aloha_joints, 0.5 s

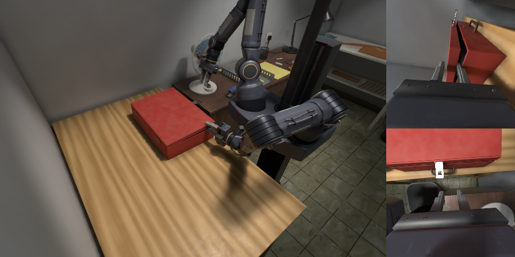R joints 36 -12 -45 138 17 30 -99, 149 -428 196, 34 1 -94, 1 -100 0, 32. L joints -8 89 10 115 -58 -72 -118, 312 -184 108, 21 -98 -1, -6 0 -100, 30. Torso joints 582. Base. Camera 871 412 802, -46 -59 -66, -80 60 2
[-0.140, 1.552, 0.168, 2.001, -1.011, -1.258, -2.053, 0.27, 0.628, -0.218, -0.786, 2.405, 0.298, 0.529, -1.735, 0.29, 0.582, 0.000, 0.000, 0.000]

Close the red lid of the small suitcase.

[-0.132, 1.533, 0.162, 2.024, -1.013, -1.258, -2.053, 0.28, 0.628, -0.218, -0.786, 2.405, 0.297, 0.529, -1.734, 0.29, 0.582, 0.000, 0.000, 0.000]
